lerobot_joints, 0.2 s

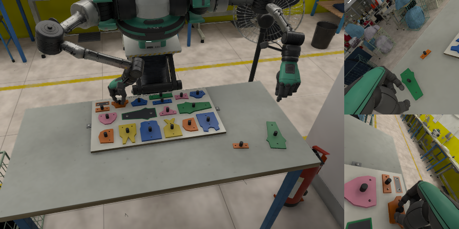R joints 100 43 -114 123 93 -103 -153, 314 -195 20, 0 0 -100, -58 -81 0, 6, tips 15 32 124, 15 61 126, 7 45 63, -10 43 56, -22 41 51. L joints 71 87 -64 98 96 -51 -12, 522 434 121, -1 -1 -100, -94 33 1, 12, tips 15 -27 125, 15 -66 126, 7 -43 74, -10 -40 66, -21 -39 59. Torso joints 198. Base. Camera 1261 -135 783, -72 14 -68, 19 98 0
{"right_j1.pos": 100.3, "right_j2.pos": 43.2, "right_j3.pos": -114.1, "right_j4.pos": 123.0, "right_j5.pos": 93.0, "right_j6.pos": -103.1, "right_j7.pos": -153.3, "right_grip.pos": 6, "right_thumb_x.pos": 14.8, "right_thumb_y.pos": 31.7, "right_thumb_z.pos": 124.4, "right_index_x.pos": 15.4, "right_index_y.pos": 60.5, "right_index_z.pos": 125.9, "right_middle_x.pos": 6.7, "right_middle_y.pos": 44.8, "right_middle_z.pos": 62.6, "right_ring_x.pos": -10.1, "right_ring_y.pos": 43.3, "right_ring_z.pos": 55.8, "right_little_x.pos": -21.9, "right_little_y.pos": 41.4, "right_little_z.pos": 50.9, "left_j1.pos": 71.0, "left_j2.pos": 87.4, "left_j3.pos": -64.4, "left_j4.pos": 97.6, "left_j5.pos": 95.9, "left_j6.pos": -50.5, "left_j7.pos": -12.1, "left_grip.pos": 13, "left_thumb_x.pos": 15.0, "left_thumb_y.pos": -27.2, "left_thumb_z.pos": 124.6, "left_index_x.pos": 15.1, "left_index_y.pos": -65.9, "left_index_z.pos": 125.7, "left_middle_x.pos": 6.6, "left_middle_y.pos": -43.4, "left_middle_z.pos": 74.0, "left_ring_x.pos": -9.7, "left_ring_y.pos": -39.9, "left_ring_z.pos": 65.7, "left_little_x.pos": -21.1, "left_little_y.pos": -38.6, "left_little_z.pos": 59.3, "t1.pos": 197.9, "forward.pos": 0.0, "left.pos": 0.0, "turn_left.pos": 0.0}

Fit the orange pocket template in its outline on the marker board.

{"right_j1.pos": 101.6, "right_j2.pos": 43.9, "right_j3.pos": -112.9, "right_j4.pos": 124.2, "right_j5.pos": 94.6, "right_j6.pos": -104.4, "right_j7.pos": -153.1, "right_grip.pos": 14, "right_thumb_x.pos": 14.7, "right_thumb_y.pos": 27.8, "right_thumb_z.pos": 124.4, "right_index_x.pos": 14.4, "right_index_y.pos": 66.7, "right_index_z.pos": 125.9, "right_middle_x.pos": 6.7, "right_middle_y.pos": 44.3, "right_middle_z.pos": 67.1, "right_ring_x.pos": -10.1, "right_ring_y.pos": 42.3, "right_ring_z.pos": 60.3, "right_little_x.pos": -20.9, "right_little_y.pos": 39.4, "right_little_z.pos": 54.9, "left_j1.pos": 70.6, "left_j2.pos": 74.9, "left_j3.pos": -63.3, "left_j4.pos": 81.3, "left_j5.pos": 105.0, "left_j6.pos": -56.1, "left_j7.pos": -38.9, "left_grip.pos": 13, "left_thumb_x.pos": 15.1, "left_thumb_y.pos": -27.0, "left_thumb_z.pos": 124.7, "left_index_x.pos": 15.0, "left_index_y.pos": -65.7, "left_index_z.pos": 125.6, "left_middle_x.pos": 6.6, "left_middle_y.pos": -43.7, "left_middle_z.pos": 73.9, "left_ring_x.pos": -9.8, "left_ring_y.pos": -39.9, "left_ring_z.pos": 65.7, "left_little_x.pos": -20.8, "left_little_y.pos": -38.6, "left_little_z.pos": 59.3, "t1.pos": 198.0, "forward.pos": 0.0, "left.pos": -0.1, "turn_left.pos": 0.0}
